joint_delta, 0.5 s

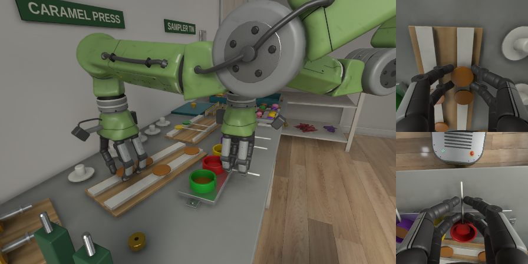R joints -42 -8 34 80 130 134 76, 371 59 33, 0 0 -100, -11 99 0, 5, tips 18 -11 147, 18 11 148, -18 11 147, -18 -10 147. L joints 0 25 19 51 141 116 -45, 604 196 28, 0 0 -100, 99 -11 0, 30, tips 18 24 146, 18 -23 146, -18 -23 146, -18 24 146. Torso joints 753. Base. Camera 226 461 298, 49 -78 -39, -85 -52 -3

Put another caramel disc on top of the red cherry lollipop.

R596511588446440583344511t500495500i500506499m500504500r500495500 L462378596646378695417484t500498500i500502499m500502499r500496499 T503 B500500500
